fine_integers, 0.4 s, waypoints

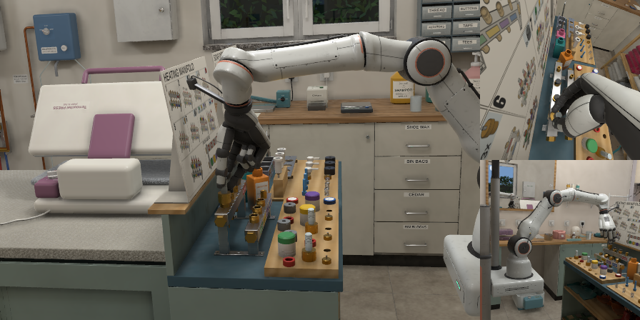R 733 33 1040, 31 22 -93, -31 -90 -31, 9, tips 18 50 177, 33 78 177, 9 83 179, -14 61 80, -31 60 72. Base. Camera 450 1349 1435, 17 -95 -25, -98 -17 -5
73281,3350,104005,-27925,5151,-3904,925,1761,5016,17658,3330,7796,17698,924,8346,17883,-1399,6089,7957,-3105,5951,7235,0,0,0

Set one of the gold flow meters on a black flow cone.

73404,3657,103702,-25144,14347,-5363,0,2261,6314,17260,3231,7547,17648,861,7524,17612,-1417,6127,7924,-3019,5880,7265,1,6,0
